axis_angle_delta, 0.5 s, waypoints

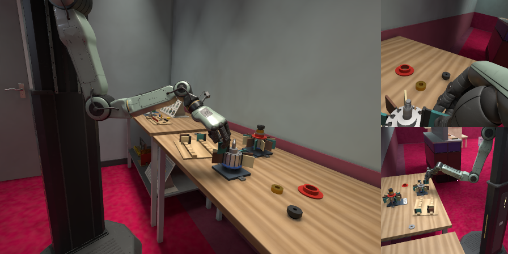R 554 363 142, 20 37 -91, 96 -28 10, 0, tips 19 46 149, 31 65 150, 8 66 150, -14 51 68. Base. Camera 923 -235 372, -66 71 -24, 73 69 6

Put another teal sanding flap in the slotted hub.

position: 0.0 0.0 -1.1; rotation: 0.40 0.87 -0.30 0.4; gripper: 0.0; thumb: 0.2 1.6 -0.5; index: -0.1 -0.8 -0.2; middle: 0.0 -0.6 -0.3; ring: 0.0 -0.1 0.0
base: 0.0 0.0 0.0
